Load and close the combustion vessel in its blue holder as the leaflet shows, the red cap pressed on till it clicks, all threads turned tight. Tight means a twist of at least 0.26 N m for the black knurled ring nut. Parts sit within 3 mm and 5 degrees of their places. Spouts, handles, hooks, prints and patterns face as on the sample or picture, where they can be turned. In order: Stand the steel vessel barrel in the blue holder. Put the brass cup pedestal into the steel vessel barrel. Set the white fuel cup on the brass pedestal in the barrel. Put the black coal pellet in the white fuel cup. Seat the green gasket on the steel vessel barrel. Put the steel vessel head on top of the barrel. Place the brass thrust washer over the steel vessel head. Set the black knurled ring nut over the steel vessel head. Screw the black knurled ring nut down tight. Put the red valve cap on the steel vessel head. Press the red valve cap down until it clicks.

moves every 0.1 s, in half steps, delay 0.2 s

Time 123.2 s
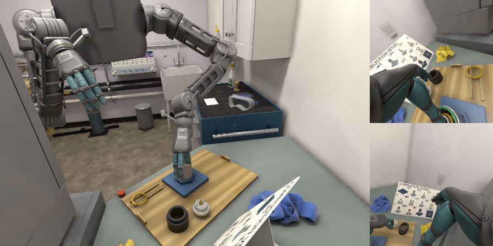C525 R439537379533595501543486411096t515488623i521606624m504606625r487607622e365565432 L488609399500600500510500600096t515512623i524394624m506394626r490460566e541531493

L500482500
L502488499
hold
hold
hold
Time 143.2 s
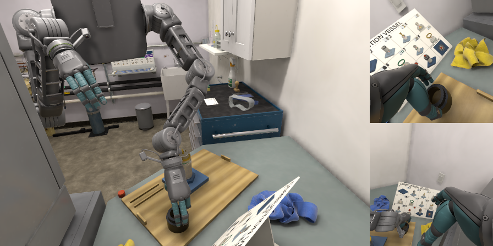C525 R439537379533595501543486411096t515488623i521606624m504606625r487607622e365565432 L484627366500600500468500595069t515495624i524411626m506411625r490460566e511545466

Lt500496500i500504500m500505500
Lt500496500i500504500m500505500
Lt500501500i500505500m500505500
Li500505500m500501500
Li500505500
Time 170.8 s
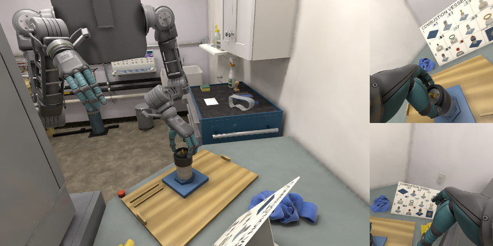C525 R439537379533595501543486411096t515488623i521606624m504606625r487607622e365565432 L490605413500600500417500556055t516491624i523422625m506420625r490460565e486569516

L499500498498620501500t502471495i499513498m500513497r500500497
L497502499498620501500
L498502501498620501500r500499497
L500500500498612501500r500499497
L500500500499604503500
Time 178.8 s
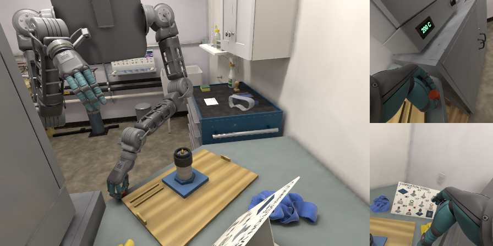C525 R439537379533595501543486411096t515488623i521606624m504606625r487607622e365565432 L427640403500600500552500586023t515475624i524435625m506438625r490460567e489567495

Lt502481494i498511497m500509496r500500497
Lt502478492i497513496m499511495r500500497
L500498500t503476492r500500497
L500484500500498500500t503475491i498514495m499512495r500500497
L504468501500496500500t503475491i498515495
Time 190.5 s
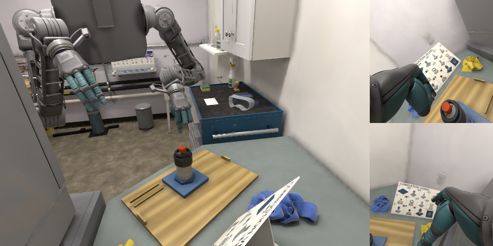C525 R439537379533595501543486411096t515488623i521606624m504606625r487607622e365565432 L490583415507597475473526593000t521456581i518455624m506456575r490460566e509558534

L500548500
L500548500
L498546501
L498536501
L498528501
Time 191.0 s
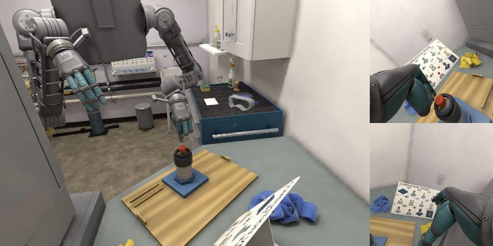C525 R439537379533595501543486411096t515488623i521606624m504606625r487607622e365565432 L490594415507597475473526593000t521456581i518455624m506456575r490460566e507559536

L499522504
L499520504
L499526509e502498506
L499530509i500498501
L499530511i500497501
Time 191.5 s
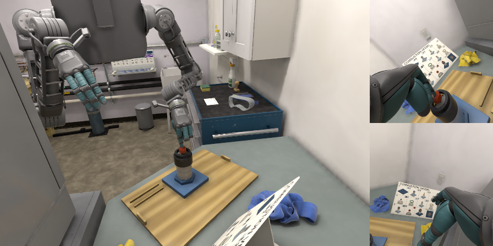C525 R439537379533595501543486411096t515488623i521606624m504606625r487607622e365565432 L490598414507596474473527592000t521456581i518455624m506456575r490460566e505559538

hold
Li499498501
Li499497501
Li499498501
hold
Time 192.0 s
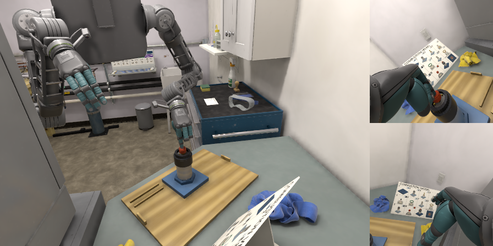C525 R439537379533595501543486411096t515488623i521606624m504606625r487607622e365565432 L490598415507596473473528592000t521456581i517451625m506456575r490460566e506559538

L500526506i500501500
L501512502
L502494499
L504468499
L503448497i500499500
L501444497
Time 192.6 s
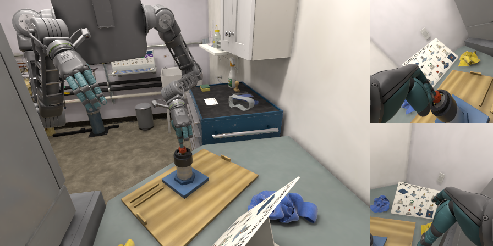C525 R439537379533595501543486411096t515488623i521606624m504606625r487607622e365565432 L490598415507596474473526593000t521456581i517453624m506456575r490460566e506559538

L500460500
L500480500i500498501
Li500498501
L500500500
hold
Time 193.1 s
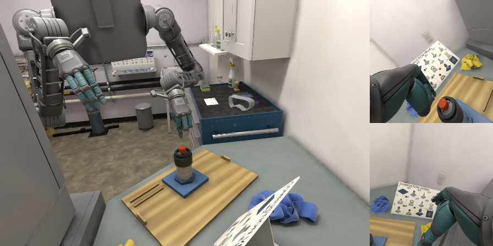C525 R439537379533595501543486411096t515488623i521606624m504606625r487607622e365565432 L490588415507597475473526593000t521456581i518454624m506456575r490460566e508559536

hold
L500508500495496498500
L499520503485490494500
L498534505478484491500
L498542505471480491500
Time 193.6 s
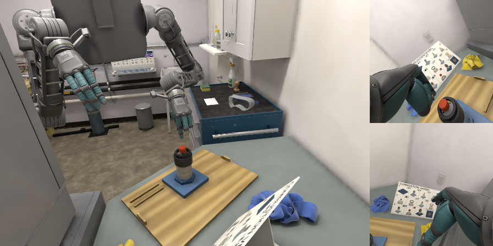C525 R439537379533595501543486411096t515488623i521606624m504606625r487607622e365565432 L491588414508596474472527592000t521456581i518452625m506456575r490460566e508559536

L497540503476484491500e429510533
L497534503485490494500
L501526502
L499524504
L498524507
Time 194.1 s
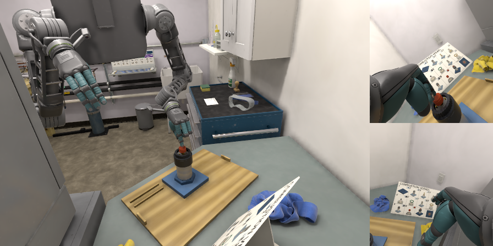C525 R439537379533595501543486411096t515488623i521606624m504606625r487607622e365565432 L490597415519589459464545581000t521456581i518452625m506456575r490460566e492561544

L496526508
L498528507i500502499
Li500504499
hold
Li500505499
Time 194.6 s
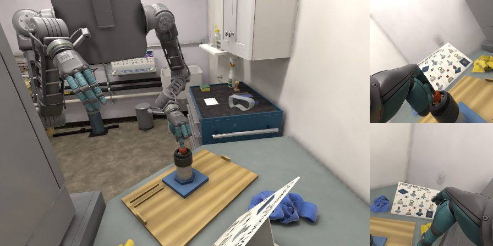C525 R439537379533595501543486411096t515488623i521606624m504606625r487607622e365565432 L490599415519588457464547580000t521456581i517447626m506456575r490460566e489561546

hold
L499524504i501507498
L498530507i501508498
L496536512
L494542515i501509497
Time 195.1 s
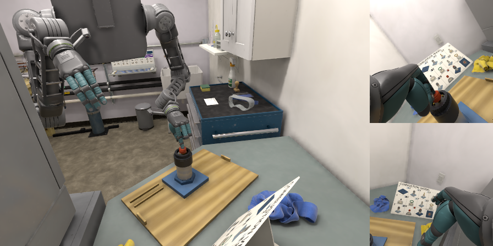C525 R439537379533595501543486411096t515488623i521606624m504606625r487607622e365565432 L490599415519588457464547580000t521456581i517449626m506456575r490460566e489561546

L494546515i502512496
Li502514495
Li503516495
Li503517494
Li503519494
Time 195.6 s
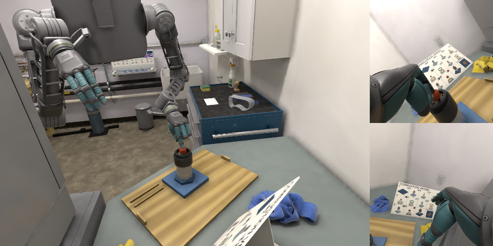C525 R439537379533594501543486411096t515488623i521606624m504606625r487607622e365565432 L489600416519587455464549580000t521456581i516444627m506456575r490460566e488561547

Li503520493
Li504520493
hold
Li502518493
L487546513i496519492
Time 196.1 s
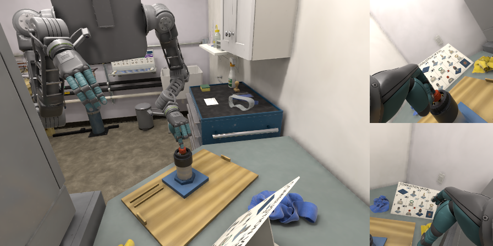C525 R440537379533594501543486411096t515488623i521606624m504606625r487607622e365565432 L490600416520587455464549579000t521456581i521447626m506456575r490460566e487561547

L484552514
L487558517i497518492
L492562520i502519492
L493568522i504520492
L493568522
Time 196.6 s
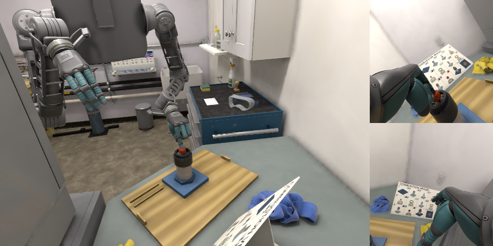C525 R440536379533594501543486411096t515488623i521606624m504606625r487607622e365565432 L489600416519587454464550579000t521456581i516447626m506456575r490460566e487561547

Li506525490
hold
Li506526489
Li507527489
hold
Li507530488
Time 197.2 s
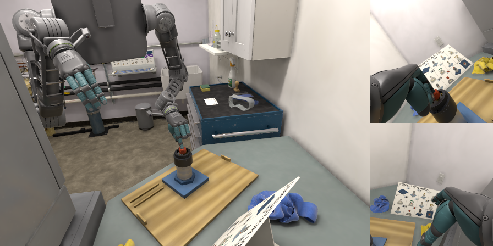C525 R440537379533594501543486411096t515488623i521606624m504606625r487607622e365565432 L489600417520586453465551579000t521456581i516443627m506456575r490460566e486560548

Li508530487
L497564516i508531487
L498552511i509532485
L502536506
L506512498i510533484e529504479
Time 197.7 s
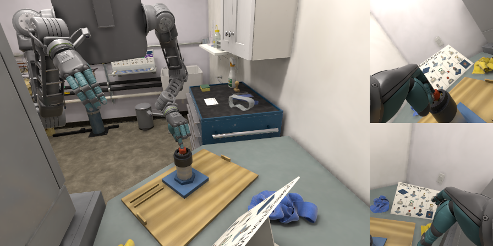C525 R440536379533594501543486411096t515488623i521606624m504606625r487607622e365565432 L489600417520586453465551578000t521456581i516444627m506456575r490460566e486561548

L508486493i510532484e535502477
L504462494i510528484e533500480
L501438497i509520485
L503434497i500499500
L502448499i498490505
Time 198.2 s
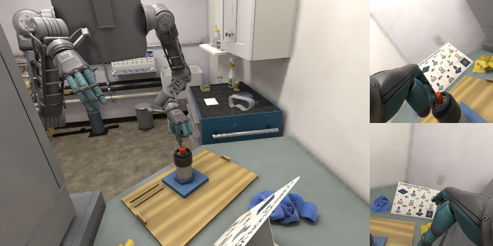C525 R439537379533595501543486411096t515488623i521606624m504606625r487607622e365565431 L490597415519589458464546581000t521458581i520466619m506456575r490460566e491561545

L498472501i498488507
Li498492505
L500500500i499494503
Li499496502
hold
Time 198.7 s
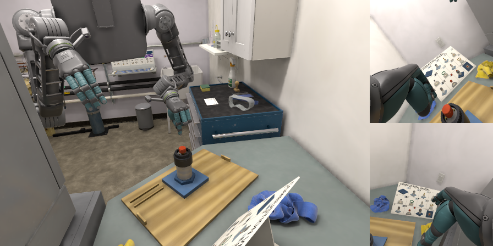C525 R439536379533595501543486411096t515488623i521606624m504606625r487607622e365565432 L490585415519589459464545581000t521456581i518458622m506456575r490460566e494561543

Li500498501
Li500498501
hold
L500502500
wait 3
Lt500499503i499495501m500501501
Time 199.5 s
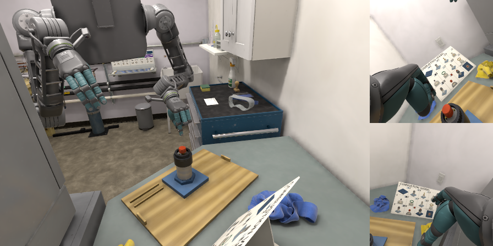C525 R439537379533595501543486411096t515488623i521606624m504606625r487607622e365565432 L490585415519589459464545581000t521456581i518452625m506456575r490460566e494561543

Lt499504522i499484504m500500514r500501508
Lt496524540i500464504m498482537r499498528
Lt495548539i502454500m498451547r497470552
Lt495552522i504459496m498441535r496443547
Lt498532506i504472495m500453514r498438527
Lt499515498m500479502r500458505
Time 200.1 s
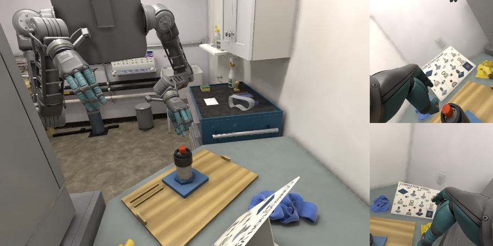C525 R439537379533595501543486411096t515488623i521606624m504606625r487607622e365565432 L490585415519589459464545581049t517486623i518416629m504429619r488450608e494561544

Lt500506499m500492500
Lm500497500r500493499
Lr500497499
hold
hold
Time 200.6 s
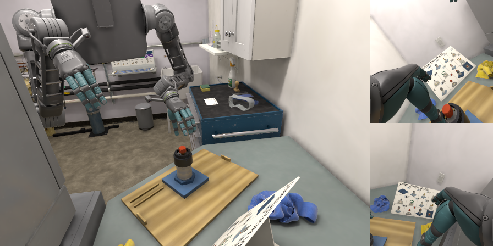C525 R439537379533595501543486411096t515488623i521606624m504606625r487607622e365565432 L490585415519589459464545581096t515512623i521397625m504394626r487395622e494561543

hold
hold
hold
hold
hold
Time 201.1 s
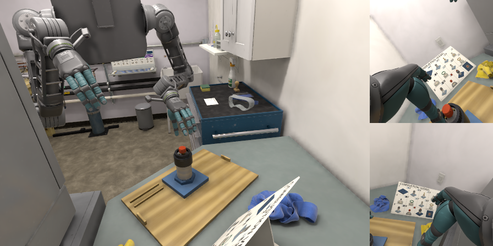C525 R439537379533595501543486411096t515488623i521606624m504606625r487607622e365565432 L490585415519589459464545581096t515512623i521396625m504394625r487393621e494561544

hold
hold
hold
hold
hold
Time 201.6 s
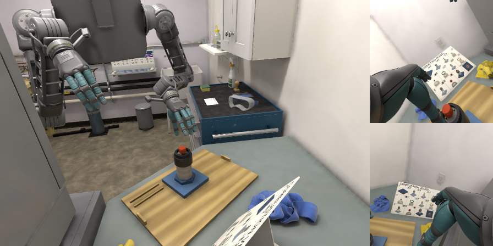C525 R439537379533595501543486411096t515488623i521606624m504606625r487607622e365565432 L490585415519589459464545581096t515512623i521396625m504394625r487393621e494561544

done
